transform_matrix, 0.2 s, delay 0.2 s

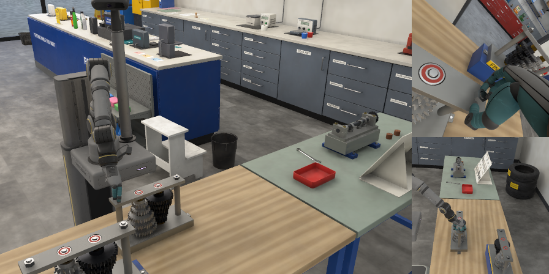R 496 -134 1005, -1 -1 -100, 96 -28 -1, 16, tips 14 19 91, 14 59 92, 5 36 63. Base. Camera 1565 -546 1733, -74 53 -41, 59 81 0
matrix: 0.281 0.960 -0.009 0.496 0.960 -0.281 -0.007 -0.134 -0.009 -0.006 -1.000 1.005; gripper: 0.016; thumb: 0.014 0.019 0.091; index: 0.014 0.059 0.092; middle: 0.005 0.036 0.063
base: 0.000 0.000 0.000

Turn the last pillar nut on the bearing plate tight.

matrix: -0.454 0.891 0.001 0.498 0.891 0.454 0.002 -0.134 0.001 0.002 -1.000 1.006; middle: 0.005 0.036 0.062
